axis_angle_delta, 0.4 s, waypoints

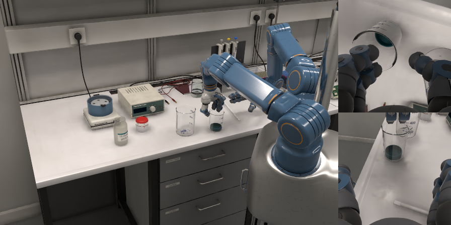R 297 -444 105, 60 73 -34, 77 -64 0, 115, tips 0 -72 116, 15 70 118, -15 71 118. L 414 -295 119, -8 -15 -99, 47 87 -17, 37, tips 0 31 116, 15 -29 118, -15 -29 118. Camera 85 1191 882, 30 -83 -46, -94 -35 1

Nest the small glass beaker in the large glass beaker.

right position: 0.0 0.0 0.0; thumb: 0.0 0.0 0.0; index: 0.0 0.1 0.0; middle: 0.0 -0.1 -0.1
left position: 0.0 0.1 -4.0; rotation: -0.38 -0.89 -0.23 0.1; gripper: 3.7; thumb: 0.0 0.0 0.0; index: 0.0 0.1 -0.1; middle: 0.0 0.1 -0.1
